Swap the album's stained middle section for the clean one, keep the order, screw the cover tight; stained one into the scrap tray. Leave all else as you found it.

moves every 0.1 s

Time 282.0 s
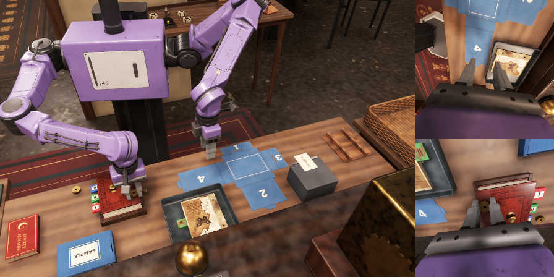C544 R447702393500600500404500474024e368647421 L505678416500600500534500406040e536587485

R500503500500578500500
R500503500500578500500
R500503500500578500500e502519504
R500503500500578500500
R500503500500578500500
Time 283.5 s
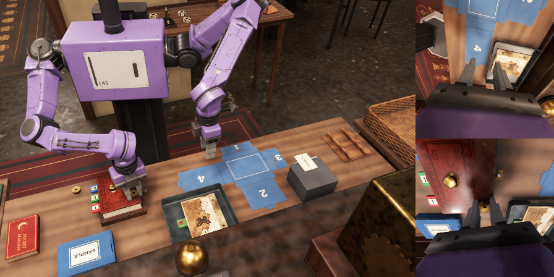C544 R447702393500600500589500546024e373668427 L505678416500600500534500406040e536587485

hold
hold
R500503500
hold
R500501500
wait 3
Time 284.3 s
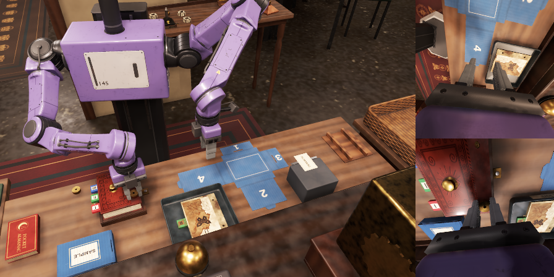C544 R447702393500600500591500541024e374669428 L505678416500600500534500406040e536587485

R500502500500496500512
R500503500500490500500
R500503500500470500500
R500502500500450500500
R500501500500434500500
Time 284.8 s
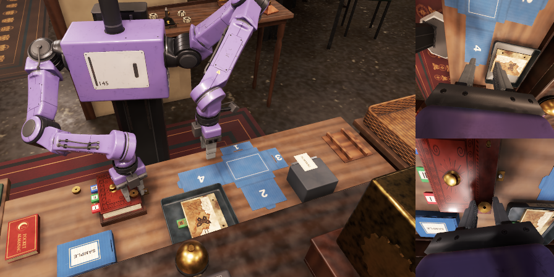C544 R447702393500600500578500562036e373668427 L505678416500600500534500406040e536587485

R500501500500427500500
R500501500500424500500
R500501500500423500500
R500500500500423500500
R500500500500423500500
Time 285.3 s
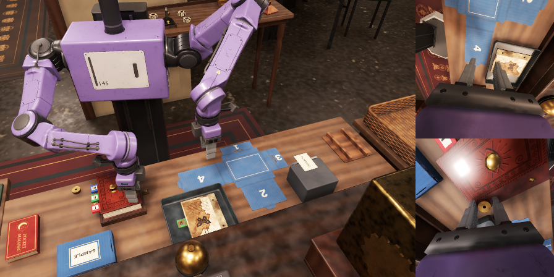C544 R447702393500600500489500599036e370660424 L505678416500600500534500406040e536587485

R500500500500423500500
R500501500500423500500
R500501500500423500500
R499501500500423500500e497483496
R499500500500423500500
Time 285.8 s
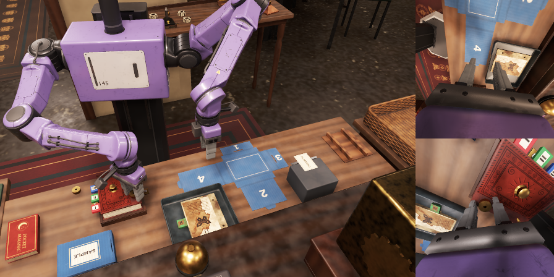C544 R448702393500600500409500540036e369653422 L505678416500600500534500406040e536587485

R500500500500423500500
R500500500500423500500
R500501500500423500500
R500501500500423500500
R500501500500423500500
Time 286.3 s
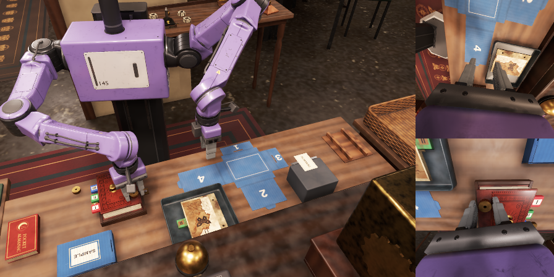C544 R447702393500600500419500441036e368646420 L505678416500600500534500406040e536587485

R500500500500423500500e499486499
R500500500500423500500
R500501500500423500500
R500501500500423500500
R500501500500423500500
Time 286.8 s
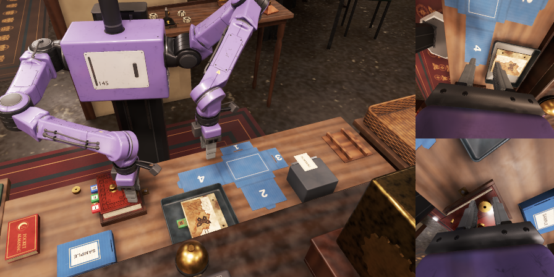C544 R447702393500600500510500400036e368641420 L505678416500600500534500406040e536587485

R500500500500423500500
R500500500500423500500
R500500500500427500500
R500501500500449500500
R500501500500478500464e500497500
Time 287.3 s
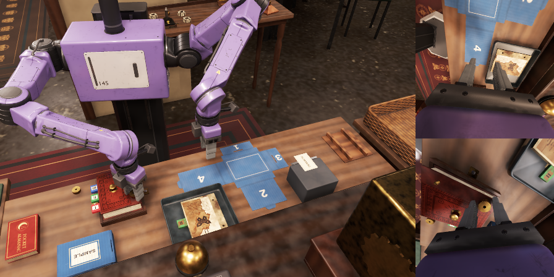C544 R448702393500600499588500453036e369636420 L505678416500600500534500406040e536587485

R500501500500515500500
R500501500500543500500
R500501500500561500500
R500501500500569500500e499511500 Le500499501
R499501500500571500500
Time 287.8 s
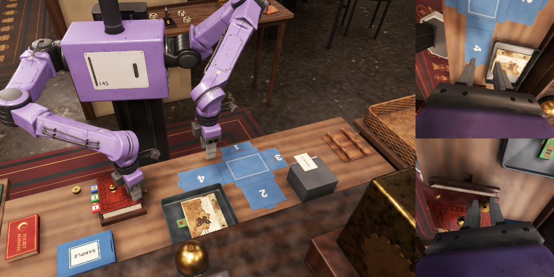C544 R448702393500600499557500418024e369638420 L505678416500600500534500406040e536588486

R499501500500572500500
R499501500500572499500
R500501501500572499500
R500501501500572500500
R500501501500572500500e501514501
